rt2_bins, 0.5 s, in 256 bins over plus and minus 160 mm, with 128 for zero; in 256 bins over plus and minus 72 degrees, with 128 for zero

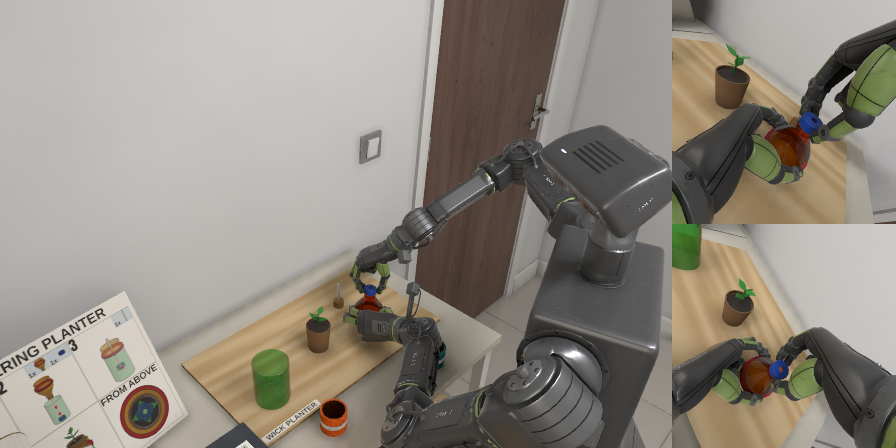R 502 -231 114, 1 -1 -100, 97 24 1, 27, tips 15 25 125, 24 67 126, 7 67 125, -10 40 66, -21 39 59. L 498 -222 47, 45 -77 -46, -86 -51 2, 70, tips 17 -6 124, 24 -87 126, 7 -94 125, -10 -43 55, -22 -42 51. Base. Camera 58 805 982, 40 -76 -52, -88 -47 1

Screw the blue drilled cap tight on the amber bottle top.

0 127 128 128 128 128 83 230 129 137 124 127 125 126 128 126 126 128 128 125 128 128 126 128 128 128 128 128 128 109 128 128 128 128 128 128 128 128 128 128 128 128 128 128 128 128 128 128
